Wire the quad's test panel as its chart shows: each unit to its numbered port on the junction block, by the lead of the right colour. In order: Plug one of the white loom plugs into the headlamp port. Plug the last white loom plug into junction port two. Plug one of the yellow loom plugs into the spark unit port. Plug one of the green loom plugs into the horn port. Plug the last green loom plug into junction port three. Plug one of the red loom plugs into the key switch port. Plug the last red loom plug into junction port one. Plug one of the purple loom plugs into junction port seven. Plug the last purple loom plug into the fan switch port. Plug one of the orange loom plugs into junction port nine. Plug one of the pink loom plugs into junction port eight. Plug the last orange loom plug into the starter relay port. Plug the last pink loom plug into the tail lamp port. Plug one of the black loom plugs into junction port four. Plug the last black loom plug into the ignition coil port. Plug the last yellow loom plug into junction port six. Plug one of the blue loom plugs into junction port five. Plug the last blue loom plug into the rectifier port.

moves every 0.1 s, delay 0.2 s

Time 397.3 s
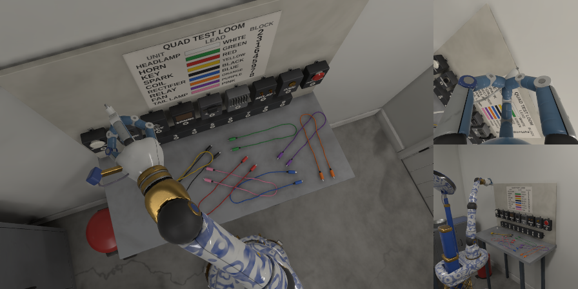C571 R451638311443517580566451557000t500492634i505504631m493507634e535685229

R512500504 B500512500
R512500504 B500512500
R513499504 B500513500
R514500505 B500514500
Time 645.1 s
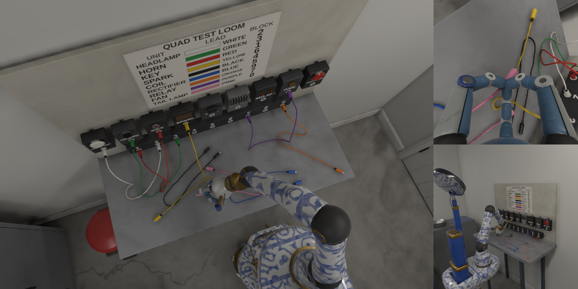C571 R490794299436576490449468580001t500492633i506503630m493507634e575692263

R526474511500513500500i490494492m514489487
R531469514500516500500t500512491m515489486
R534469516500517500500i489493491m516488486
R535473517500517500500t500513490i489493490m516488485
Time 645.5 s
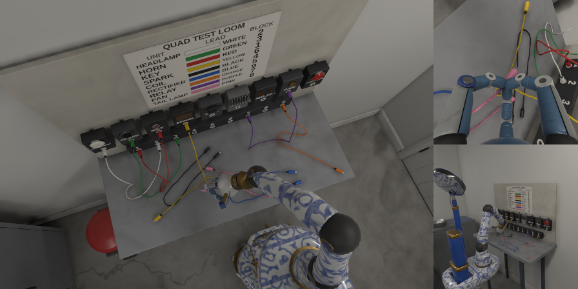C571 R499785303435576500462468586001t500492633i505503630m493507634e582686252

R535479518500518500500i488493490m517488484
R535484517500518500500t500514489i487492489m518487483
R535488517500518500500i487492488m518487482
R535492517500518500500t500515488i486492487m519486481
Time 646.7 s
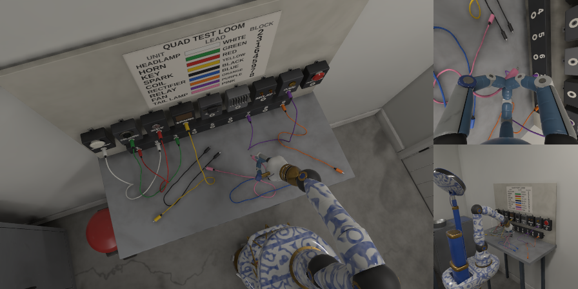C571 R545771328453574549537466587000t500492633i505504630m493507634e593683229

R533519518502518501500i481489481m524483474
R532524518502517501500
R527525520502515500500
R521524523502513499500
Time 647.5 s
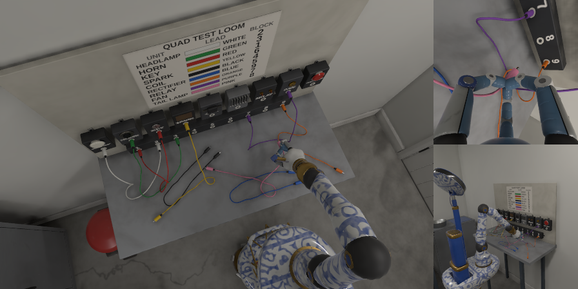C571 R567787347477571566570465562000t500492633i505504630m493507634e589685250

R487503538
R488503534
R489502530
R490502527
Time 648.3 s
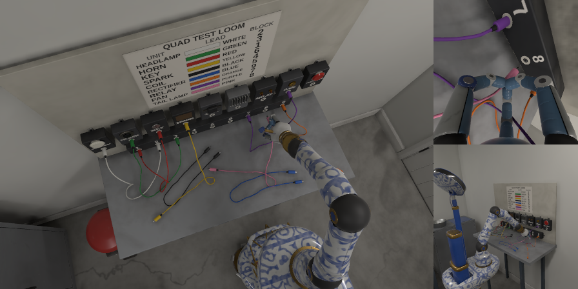C571 R559791374477571567571465562000t500492633i505504630m493507634e589694272

hold
Rt500515488
Ri486491487m519486481
R499500502500500499500
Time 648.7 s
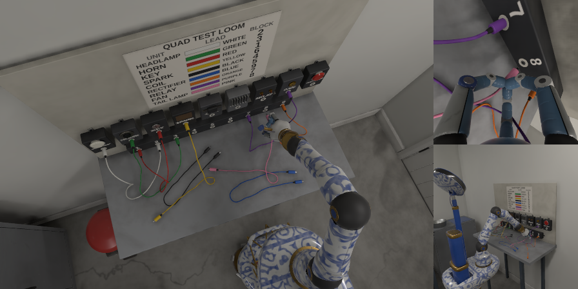C571 R558791375477571567571465562000t500492634i505504631m493507635e589694272

R498500506e511504507
R498499508
R498498508
R498499506500500500500
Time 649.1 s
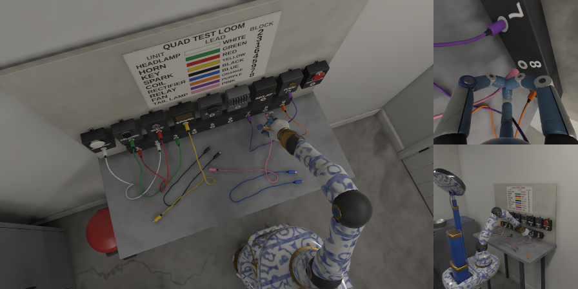C571 R558791377478571567570464561000t500492634i505504631m493507635e592696274

R499500506
R500501505
R500502504
R499501504t500516487i484490486m520485479
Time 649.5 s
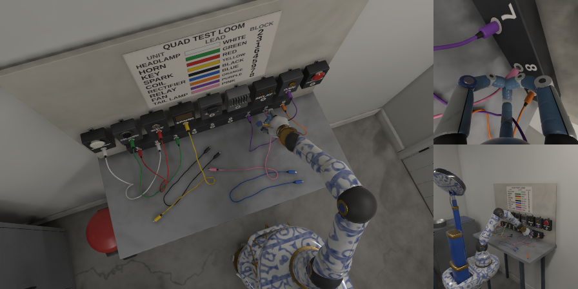C571 R557791379478571567570464561000t500492634i505504631m493507635e595697277

Rt500518485i482489483m522484476
R499499503t500520483i481488480m524483473
hold
hold
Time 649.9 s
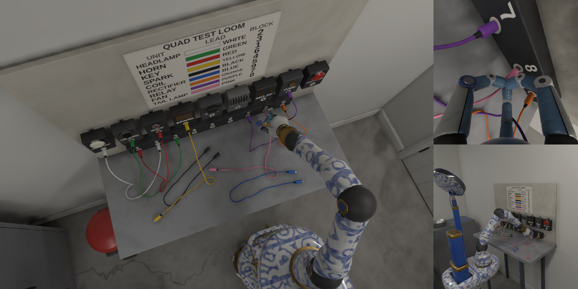C571 R557791380478571567570464561000t500492634i505504631m493507635e596698277

R498500505
R497500507
R497499508
R497500508
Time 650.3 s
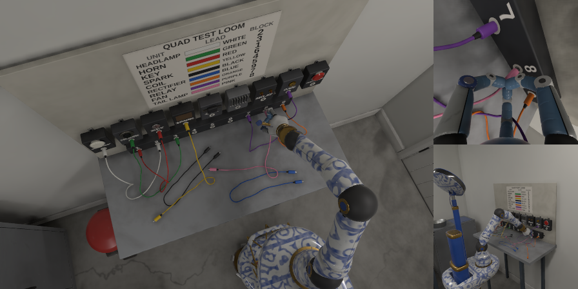C571 R557791380478571567570464561000t500492634i505504631m493507635e597698278

hold
R497501507
hold
hold
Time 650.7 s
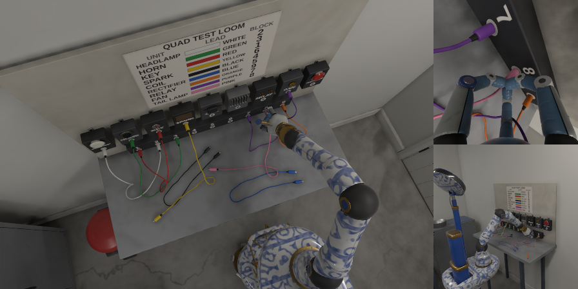C571 R557791381478571567571464561000t500492634i505504631m493507635e598699279

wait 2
R499500504
R500500502
R500501501
R500501500
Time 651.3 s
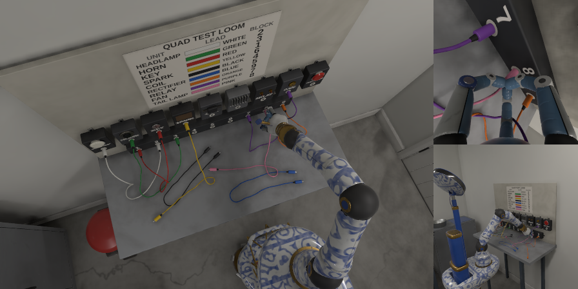C571 R557791381478571567571464561000t500492634i505504631m493507635e597699278

hold
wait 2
Rt500517485i483489483m522484476
R500500500t500506492i494496492m510491487
Rt500492498i508504500m495500496
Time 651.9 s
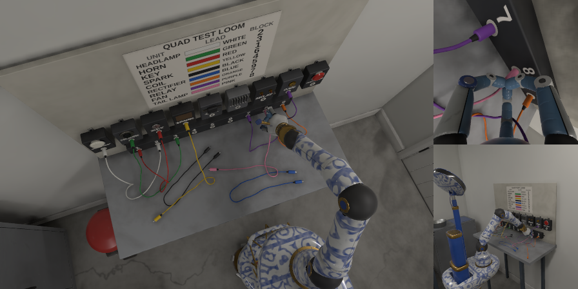C571 R557791381478571567571464561000t500492634i505504631m493507635e597698278

R499500500t500487500i513507502m489504498
Rt500486502m487505500
R500499500t500492501m491504502
Rt500498500m497501501
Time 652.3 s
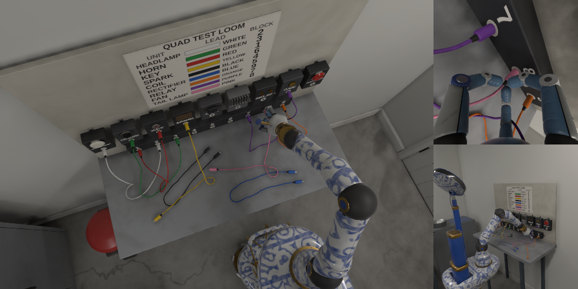C571 R556791381478571567570464561021t500480633i515509631m485509632e597698278

Rt500501499
hold
R500500499
R501499497
R502497494
R503494492
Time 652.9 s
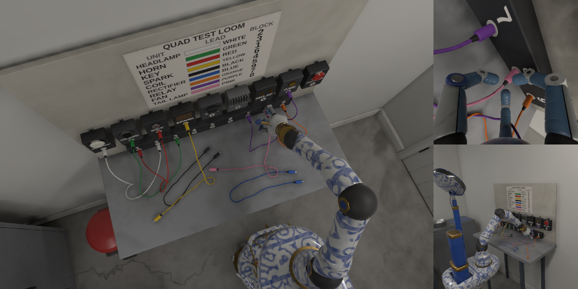C571 R556791381478571567570464561026t500479632i518510632m482510633e596698278

R504489490
R504487489
R503485489
R502488492
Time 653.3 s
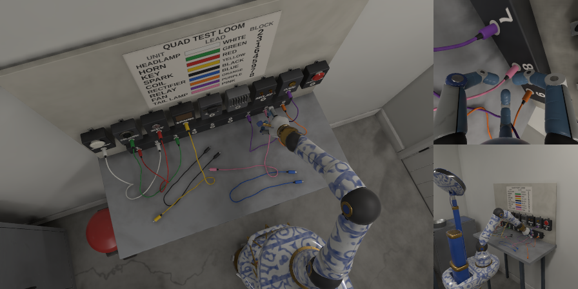C571 R558787377478571567571464561026t500479632i518510632m482510633e599695273

R501493496
R501497499
hold
hold
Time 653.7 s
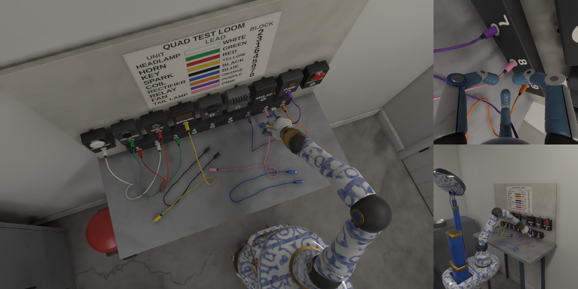C571 R559783374478571567570464561026t500479632i518510632m482510633e603694270

hold
R491496494
R484490486
R489484474
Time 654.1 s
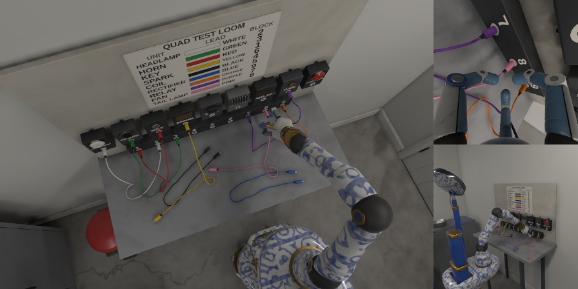C571 R558782373478571567570464561026t500479632i518510632m482510633e602693269

R500481465
R508480462
R511482464
R510487471e499490464
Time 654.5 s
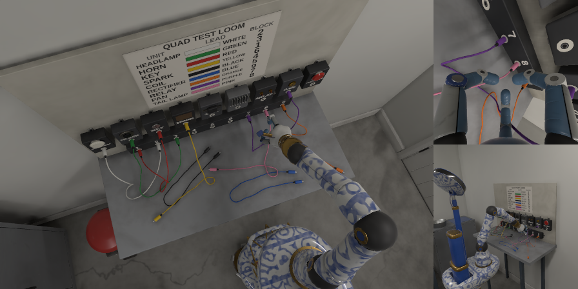C571 R556774360478570567571464561026t500479632i518510632m482510633e601687255

R507491479499500500500e498494474
R505493484e504497481
R505494488e508499487
R504496492e508500492
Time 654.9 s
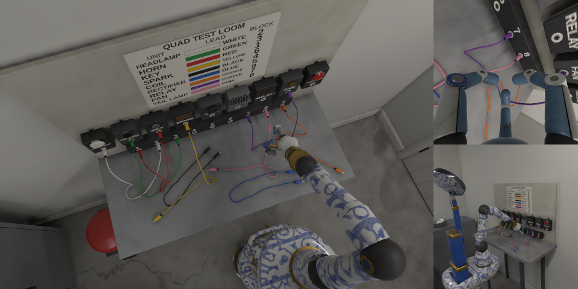C571 R560769349478571567571464561026t500479632i518510632m482510633e600684242

R501498496e506500497
Re503500499
hold
hold
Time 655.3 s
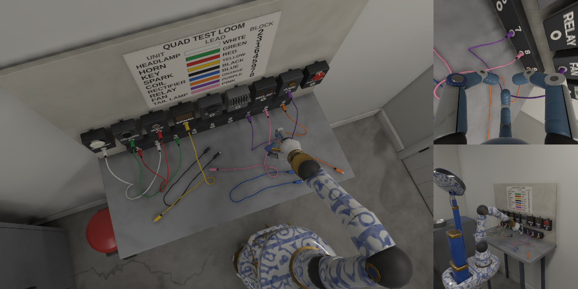C571 R560768347478571567570464561026t500479632i518510632m482510633e602684240

hold
B497503500
B490509500
B482515500
B476520500
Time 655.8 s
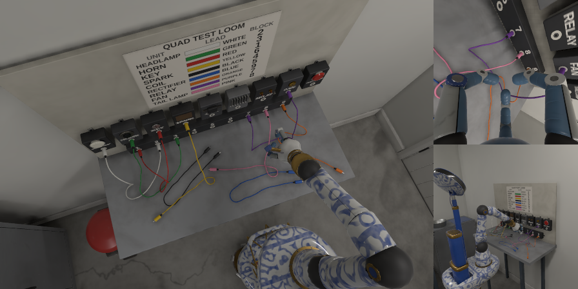C571 R560768346478571567570465561026t500479632i518510632m482510633e601684237

B473523500
B474523500
B477520500
B483514500
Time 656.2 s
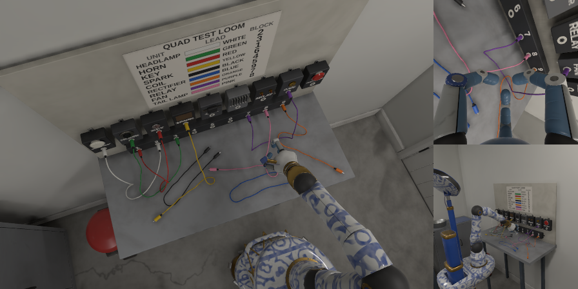C571 R554768333478571567570464561026t500479632i518510632m482510633e596684224

B492507500
hold
hold
hold
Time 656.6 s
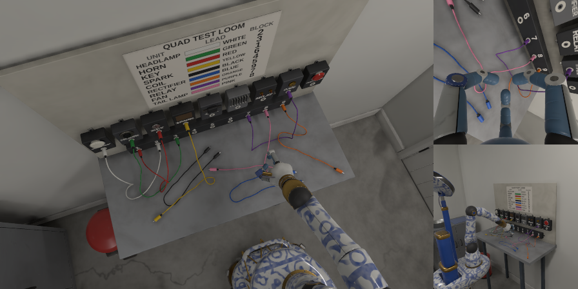C571 R552768326478571567570464561026t500479632i518510632m482510633e593684219

hold
hold
hold
hold
